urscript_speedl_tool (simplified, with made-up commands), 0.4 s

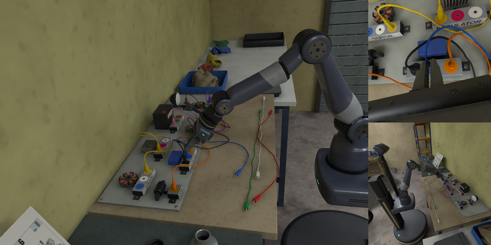R -52 613 963, -62 78 3, 7 1 100, 7. Base. Camera 684, -5 46 88, 99 11 0

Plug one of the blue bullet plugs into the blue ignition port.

speedl(in_tool([0.032, -0.003, -0.046, -0.01, 0.01, -0.01]), a=5)
rq_move(205)
set_base([0.000, 0.000, 0.000])
